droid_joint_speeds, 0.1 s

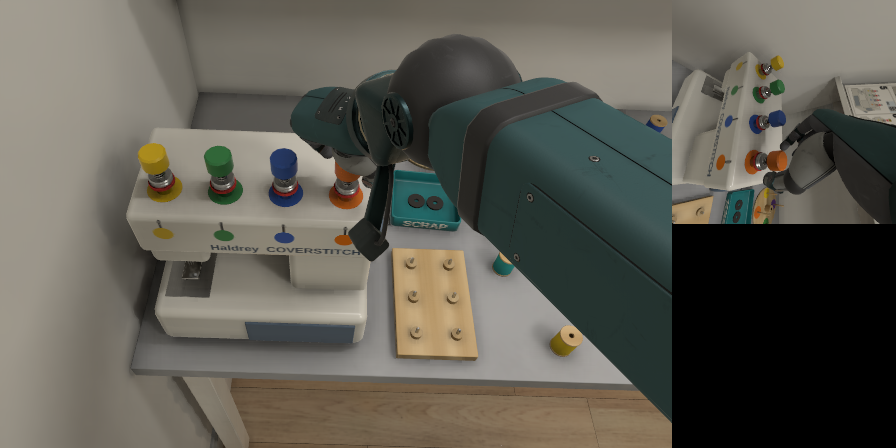R joints 21 1 105 31 -34, 549 -196 290, 6 -38 -92, 100 9 2, 25, tips 15 19 125, 15 74 126, 7 43 74. Torso joints 470. Base. Camera 317 71 687, 38 -43 -82, -71 -71 4

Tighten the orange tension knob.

[-0.01, -0.01, 0.01, 0.00, 0.00, 0.74, 0.000, 0.000, 0.000, 0.000, 0.000, 0.000, 0.000, 0.000, 0.000, 0.000, 0.000, 0.000, 0.00]
